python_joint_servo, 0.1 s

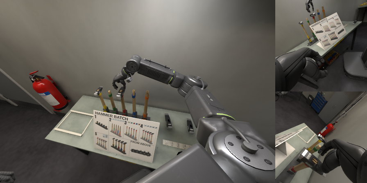R joints 71 42 -64 96 78 -67 -3, 572 -119 368, 2 -1 -100, 62 79 0, 35, tips 12 15 105, 20 62 106, 6 62 106, -8 34 49, -18 34 44. L joints 16 90 -44 87 136 -67 -70, 341 443 236, -34 -18 -92, -57 82 4, 23, tips 13 -21 105, 20 -58 105, 5 -57 105, -8 -34 55, -18 -33 49. Torso joints 807. Base. Head -25 44. Camera 128 -34 761, 65 -31 -70, -43 -90 0
right.servo_j([1.243, 0.735, -1.115, 1.671, 1.355, -1.167, -0.060])
right.gripper.move(0.035)
right.move_thumb(0.012, 0.015, 0.105)
right.move_index(0.020, 0.062, 0.106)
right.move_middle(0.006, 0.062, 0.106)
right.move_ring(-0.008, 0.034, 0.049)
right.move_little(-0.018, 0.034, 0.044)
left.servo_j([0.281, 1.573, -0.765, 1.523, 2.372, -1.170, -1.230])
left.gripper.move(0.023)
left.move_thumb(0.013, -0.021, 0.105)
left.move_index(0.020, -0.058, 0.105)
left.move_middle(0.005, -0.057, 0.105)
left.move_ring(-0.008, -0.034, 0.055)
left.move_little(-0.018, -0.033, 0.049)
torso.move(0.807)
base.move(0.000, 0.000, 0.000)
head.move(-0.441, 0.769)

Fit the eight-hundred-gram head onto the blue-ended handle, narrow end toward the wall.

right.servo_j([1.317, 0.729, -1.106, 1.663, 1.404, -1.225, -0.049])
right.gripper.move(0.033)
right.move_thumb(0.012, 0.017, 0.105)
right.move_middle(0.006, 0.062, 0.105)
right.move_ring(-0.008, 0.033, 0.052)
right.move_little(-0.018, 0.034, 0.047)
left.servo_j([0.281, 1.572, -0.765, 1.522, 2.371, -1.169, -1.230])
left.move_thumb(0.013, -0.022, 0.105)
base.move(0.000, 0.000, 0.001)
